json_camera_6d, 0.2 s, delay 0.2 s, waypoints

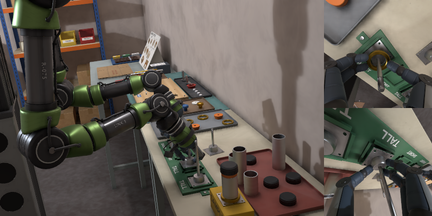R 96 164 1183, 27 64 71, -79 -28 55, 20, tips 0 -19 144, 12 25 147, -12 13 145. L 53 113 1369, 14 94 30, 82 6 -56, 36, tips 0 26 129, 12 -27 131, -12 -27 131. Base. Camera 1439, -10 -94 -33
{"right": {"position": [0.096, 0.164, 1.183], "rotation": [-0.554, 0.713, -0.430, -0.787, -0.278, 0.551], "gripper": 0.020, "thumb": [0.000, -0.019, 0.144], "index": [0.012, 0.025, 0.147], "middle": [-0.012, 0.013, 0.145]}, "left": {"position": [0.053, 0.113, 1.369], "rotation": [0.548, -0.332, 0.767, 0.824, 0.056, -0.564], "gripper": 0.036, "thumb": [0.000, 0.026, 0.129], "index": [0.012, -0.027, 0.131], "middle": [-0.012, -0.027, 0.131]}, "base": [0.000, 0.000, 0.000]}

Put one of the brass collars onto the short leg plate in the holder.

{"right": {"position": [0.098, 0.174, 1.185], "rotation": [-0.552, 0.741, -0.382, -0.783, -0.304, 0.543], "gripper": 0.006, "thumb": [0.000, -0.008, 0.140], "index": [0.012, 0.007, 0.141], "middle": [-0.012, 0.013, 0.145]}, "left": {"position": [0.055, 0.131, 1.376], "rotation": [0.541, -0.326, 0.775, 0.829, 0.054, -0.556], "gripper": 0.022, "thumb": [0.000, 0.014, 0.123], "index": [0.012, -0.018, 0.128], "middle": [-0.012, -0.016, 0.128]}, "base": [0.000, 0.000, 0.000]}
